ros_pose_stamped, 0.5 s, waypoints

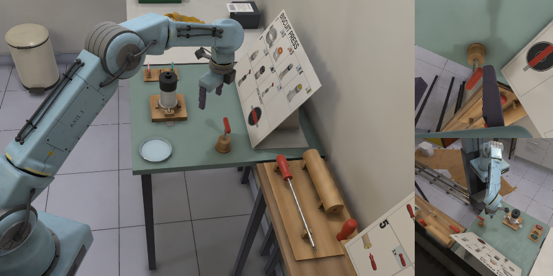R 635 -313 975, 0 0 -100, 93 -37 0, 72. Base. Camera -205 -443 1690, 67 11 -74, 26 -96 8
pose: {position: {x: 0.6348, y: -0.3126, z: 0.9745}, orientation: {x: 0.828, y: 0.561, z: 0.001, w: 0.002}}
gripper: {position: 0.0720}
base: {forward: 0.0000, left: 0.0000, turn_left: 0.000}

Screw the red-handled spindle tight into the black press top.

pose: {position: {x: 0.6098, y: -0.3476, z: 0.9402}, orientation: {x: 0.568, y: 0.823, z: -0.001, w: -0.002}}
base: {forward: -0.0002, left: -0.0001, turn_left: 0.000}
